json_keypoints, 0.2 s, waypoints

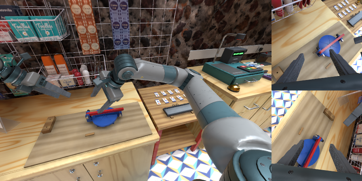R 574 -62 233, 43 44 -79, 85 10 52, 80. L 697 85 249, 19 -55 -82, -69 -67 29, 80. Base. Camera 134 -42 586, 72 -38 -57, -47 -88 0
{"right": {"points": [522.8, -114.4, 327.5, 531.8, -66.6, 206.9, 617.1, -56.7, 259.0]}, "left": {"points": [674.7, 150.8, 347.3, 662.7, 52.0, 263.6, 731.5, 118.8, 234.8]}, "base": [0.0, 0.0, 0.000]}

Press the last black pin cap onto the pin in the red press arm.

{"right": {"points": [524.7, -124.4, 332.3, 530.9, -70.8, 213.9, 617.7, -64.5, 264.0]}, "left": {"points": [675.1, 151.2, 347.0, 662.9, 52.2, 263.4, 731.6, 119.0, 234.3]}, "base": [0.0, 0.1, 0.000]}
